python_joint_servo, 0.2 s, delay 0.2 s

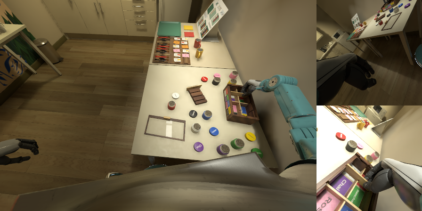R joints 21 49 3 62 47 -52 -2, 485 -615 65, -2 2 -100, 93 -36 -2, 0, tips 15 39 124, 24 53 125, 7 53 124. L joints -46 54 46 110 96 -63 -56, 285 480 141, 0 0 -100, -76 64 0, 12, tips 15 -33 124, 24 -60 125, 6 -61 125. Torso joints 328. Base. Head -9 57. Camera 129 -11 620, 53 -8 -84, -16 -99 0
right.servo_j([0.372, 0.853, 0.048, 1.076, 0.827, -0.906, -0.033])
right.gripper.move(0.000)
right.move_thumb(0.015, 0.039, 0.124)
right.move_index(0.024, 0.053, 0.125)
right.move_middle(0.007, 0.053, 0.124)
left.servo_j([-0.806, 0.938, 0.811, 1.917, 1.675, -1.104, -0.971])
left.gripper.move(0.012)
left.move_thumb(0.015, -0.033, 0.124)
left.move_index(0.024, -0.060, 0.125)
left.move_middle(0.006, -0.061, 0.125)
torso.move(0.328)
base.move(0.000, 0.000, 0.000)
head.move(-0.157, 0.999)

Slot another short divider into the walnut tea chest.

right.servo_j([0.357, 0.849, 0.043, 1.100, 0.787, -0.891, -0.005])
right.move_thumb(0.015, 0.051, 0.120)
right.move_index(0.023, 0.049, 0.123)
right.move_middle(0.006, 0.046, 0.121)
left.move_thumb(0.015, -0.032, 0.124)
